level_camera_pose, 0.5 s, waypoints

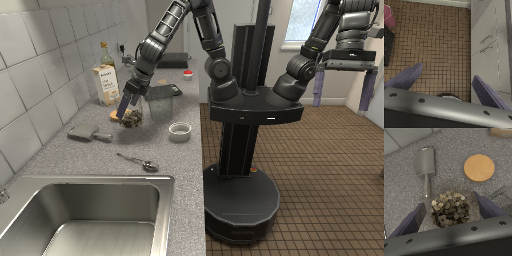R -255 384 754, -49 86 12, 24 0 97, 99. L 415 262 544, -8 91 -41, -98 0 18, 110. Camera 506, 0 53 85, 100 0 0
R436596439451586512524500597099 L604566386492591459402500518110

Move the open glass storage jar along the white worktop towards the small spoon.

R447608432452587513525500597085
